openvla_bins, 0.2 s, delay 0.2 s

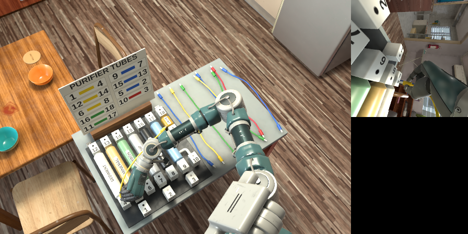R -200 297 1219, -76 47 45, 21 83 -51, 0, tips 15 37 123, 16 58 125, 7 45 63, -10 43 56, -22 42 51. Base. Camera 2092, -1 -50 -87

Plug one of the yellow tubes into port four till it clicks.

128 131 132 128 128 128 0 128 128 128 128 128 128 128 128 128 128 128 128 128 128 128 128 128 128
